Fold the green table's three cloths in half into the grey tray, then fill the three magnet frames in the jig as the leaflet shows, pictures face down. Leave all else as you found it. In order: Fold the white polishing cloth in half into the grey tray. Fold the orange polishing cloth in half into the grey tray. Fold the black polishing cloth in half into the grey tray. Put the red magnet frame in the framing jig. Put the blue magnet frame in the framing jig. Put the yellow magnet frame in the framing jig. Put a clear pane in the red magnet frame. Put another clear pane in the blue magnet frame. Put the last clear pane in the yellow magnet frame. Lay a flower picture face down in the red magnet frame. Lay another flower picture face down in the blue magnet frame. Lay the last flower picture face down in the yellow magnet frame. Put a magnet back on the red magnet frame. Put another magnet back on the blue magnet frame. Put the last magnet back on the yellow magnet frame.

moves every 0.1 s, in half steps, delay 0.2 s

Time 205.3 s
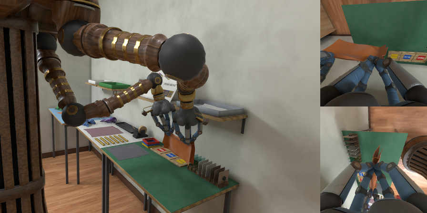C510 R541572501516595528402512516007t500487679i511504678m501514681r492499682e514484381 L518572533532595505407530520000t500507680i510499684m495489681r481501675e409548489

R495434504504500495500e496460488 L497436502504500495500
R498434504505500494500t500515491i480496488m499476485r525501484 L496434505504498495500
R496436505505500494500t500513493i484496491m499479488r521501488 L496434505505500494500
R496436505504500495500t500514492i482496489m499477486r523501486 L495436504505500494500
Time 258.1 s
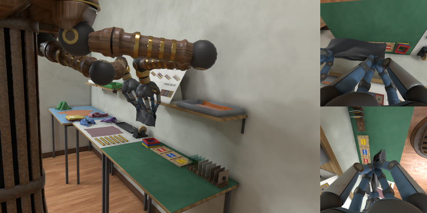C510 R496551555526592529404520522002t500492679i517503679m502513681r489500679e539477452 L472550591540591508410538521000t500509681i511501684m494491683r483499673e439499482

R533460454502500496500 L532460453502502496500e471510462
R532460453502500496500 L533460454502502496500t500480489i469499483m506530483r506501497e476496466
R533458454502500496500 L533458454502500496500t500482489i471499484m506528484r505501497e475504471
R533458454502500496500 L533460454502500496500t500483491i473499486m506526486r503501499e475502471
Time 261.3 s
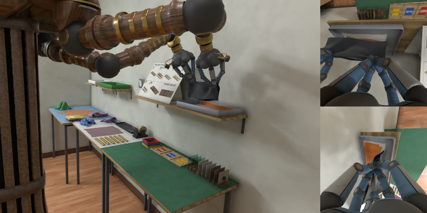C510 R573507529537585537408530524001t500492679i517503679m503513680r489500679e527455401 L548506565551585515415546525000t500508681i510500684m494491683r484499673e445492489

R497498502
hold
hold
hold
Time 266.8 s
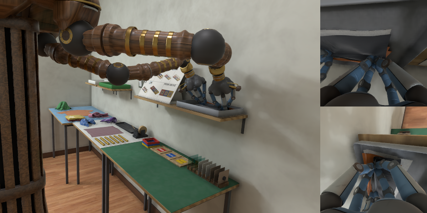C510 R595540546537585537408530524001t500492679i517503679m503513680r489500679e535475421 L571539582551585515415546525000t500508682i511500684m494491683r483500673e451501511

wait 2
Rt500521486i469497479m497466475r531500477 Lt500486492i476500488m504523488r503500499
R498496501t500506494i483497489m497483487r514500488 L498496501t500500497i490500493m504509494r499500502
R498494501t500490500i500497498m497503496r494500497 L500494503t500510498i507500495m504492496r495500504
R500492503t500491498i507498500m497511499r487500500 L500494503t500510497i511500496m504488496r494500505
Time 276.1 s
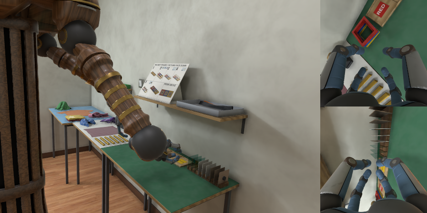C510 R531611547576538554437565543028t500476679i524500679m500524678r476500679e496549413 L452618661549584524544500410080t500550679i550500679m500450679r450500679e443529548

Lt500522499i510500500r512500497
Lt500520498i510500499r512500497
Lr511500497
Lr510500497
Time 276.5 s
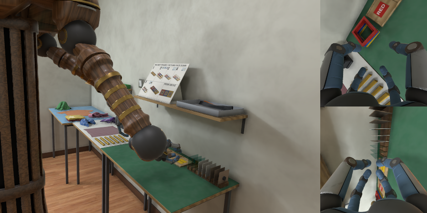C510 R531611547576538553437565543028t500476679i524500679m500524678r476500679e496550413 L452618661549584524544500410112t500582681i564500679m500450679r462500679e443529548

Lr510500497
Lr509500498
Lr509500497
Lr509500497
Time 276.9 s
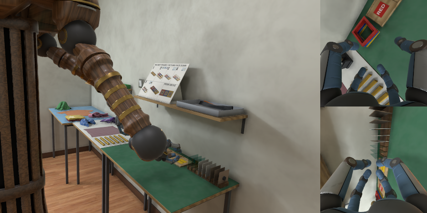C510 R531611547576538553437565543028t500476679i524500679m500524678r476500679e496550413 L452618661549584524544500410121t500591679i570500679m500450679r474500675e443529548

Lr509500496
L498500501t500502500r504500498
L504500505r504500498
L511502507r504500499
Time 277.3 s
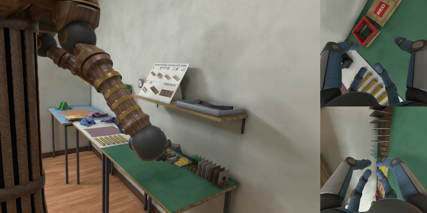C510 R531611547576538554437565543028t500476679i524500679m500524678r476500679e496550413 L452618661549584524544500410121t500591679i570500679m500450679r485500672e443529548

L520506510
L527508515r504500499
L536510520r504500498
L543510522r505500498
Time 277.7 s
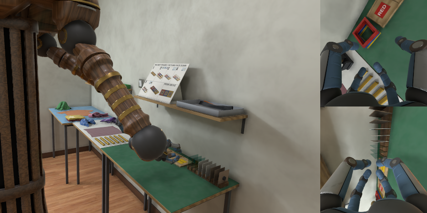C510 R531611547576538553437565543028t500476679i524500679m500524678r476500679e496550413 L455618662549584524544500410122t500592679i570500679m500450679r488500671e443529549

L544512524r505500498e502490526
L543512522r504500498
L543512522r505500497
L543514522r505500497
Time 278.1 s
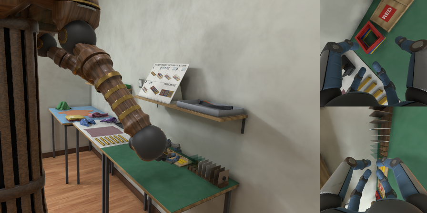C510 R531611547576538553437565543028t500476679i524500679m500524678r476500679e496549413 L465622668549584524544500410122t500592679i570500679m500450679r494500668e444528555

L543514523
L543514523r504500498
L543516523r504500498
L540518522r504500497e495496536
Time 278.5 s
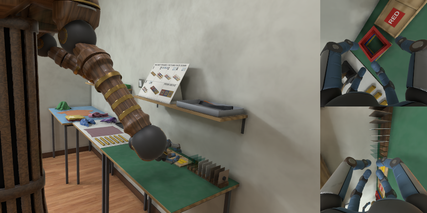C510 R531611547576538554437565543028t500476679i524500679m500524678r476500679e496549413 L474625672549584524544500410122t500592679i570500679m500450679r499500666e443528559

L535516519r504500497
L529512515r504500497
L520510512r504500498
L511506507r504500498
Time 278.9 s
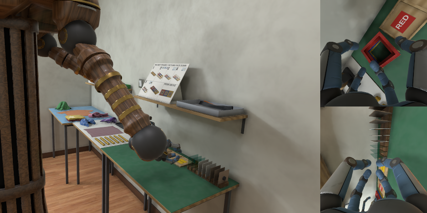C510 R531611547576538554437565543028t500476679i524500679m500524678r476500679e496549413 L484629677549584524544500410122t500592679i570500679m500450679r503500663e442527566

L504502502r504500498
Lr504500497
Lr504500497
Lr504500497
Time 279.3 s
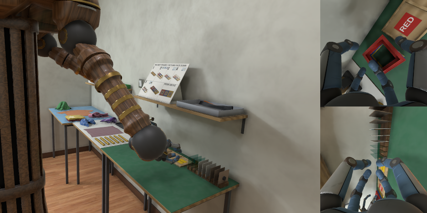C510 R531611547576538553437565543028t500476679i524500679m500524678r476500679e496549413 L487631679549584524544500410122t500592679i570500679m500450679r508500660e441527568

hold
hold
L497502500r501500499
L497504500
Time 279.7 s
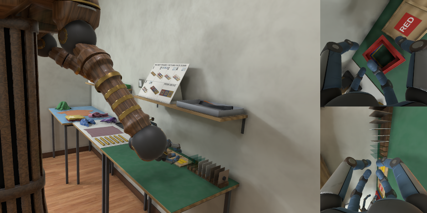C510 R531611547576538553437565543028t500476679i524500679m500524678r476500679e496549413 L487631679549584524544500410122t500592679i570500679m500450679r512500657e441527568

L498506501
L498508501
L497510500
L496512501
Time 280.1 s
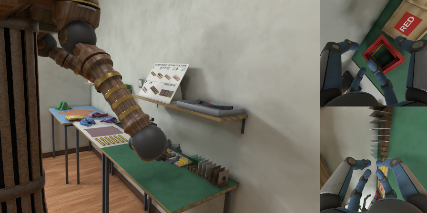C510 R531611547576538553437565543028t500476679i524500679m500524678r476500679e496549413 L488632679549584524544500410122t500592679i570500679m500450679r513500656e441528569

L496514501
L497514500
L499510498
L497508500
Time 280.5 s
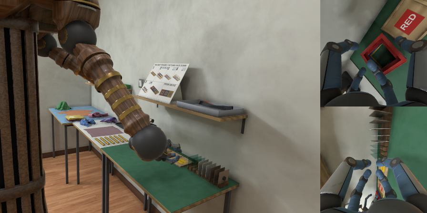C510 R531611547576538554437565543028t500476679i524500679m500524678r476500679e496549413 L487635679549584524544500410122t500592679i570500679m500450679r513500656e439530570

L497506500
L497504500
hold
hold
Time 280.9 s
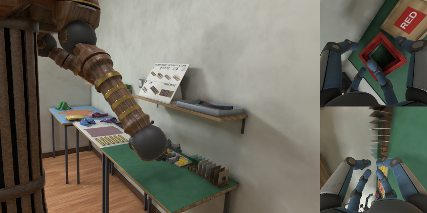C510 R531611547576538554437565543028t500476679i524500679m500524678r476500679e496549413 L487637679549584524544500410122t500592679i570500679m500450679r513500656e439531570

hold
Lt500488501m500503501
hold
Lt500489501
Lt500492500m500503501
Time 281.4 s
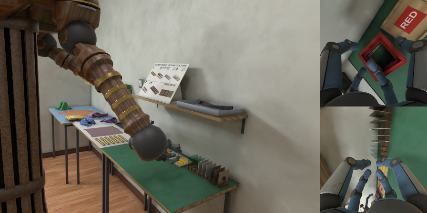C510 R531611547576538553437565543028t500476679i524500679m500524678r476500679e496549413 L487638679549584524544500410120t500590679i570500679m500450679r513500656e438531570

Lt500494499m500503501
Lt500495499m500503500
Lt500494499m500504500
Lt500492499m500505499
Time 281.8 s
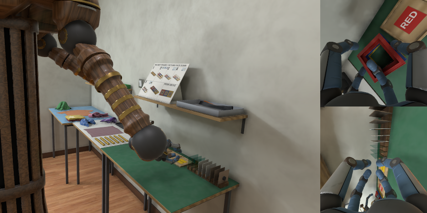C510 R531611547576538554437565543028t500476679i524500679m500524678r476500679e496549413 L487637679549584524544500410104t500577680i570500679m500453681r513500656e438531570

Lt500491499
Lt500490499
Lt500489499
Lt500489499
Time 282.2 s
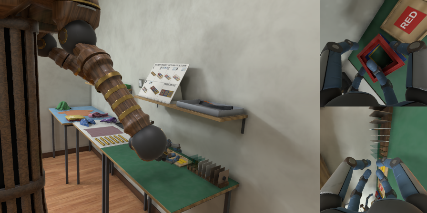C510 R531611547576538553437565543028t500476679i524500679m500524678r476500679e496549413 L487637679549584524544500410102t500574679i570500679m500452681r513500656e438531570

hold
L499494498
L500490497
L505486491500498500500
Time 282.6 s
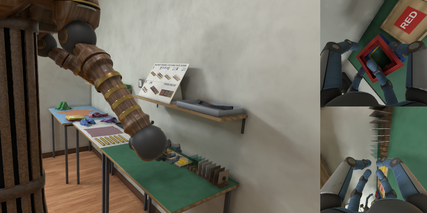C510 R531611547576538553437565543028t500476679i524500679m500524678r476500679e496549413 L487637679549584524544500410102t500571678i570500679m501449682r513500656e439531570

L509484483500496500500e513486485
L517486477500494500500
L521488471500492500500
L521494468500492500500
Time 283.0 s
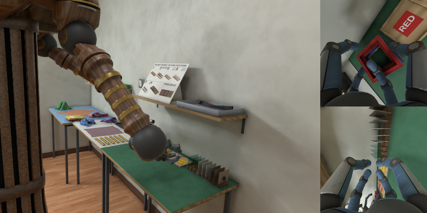C510 R531611547576537553437565543028t500476679i524500679m500524678r476500679e496549413 L489635677549584525545500411102t500570678i570500679m500448682r513500656e441528566

L524496469500492500500
L522496470500492500500
R498498501 L522496470500494500500
L521500468500494500500
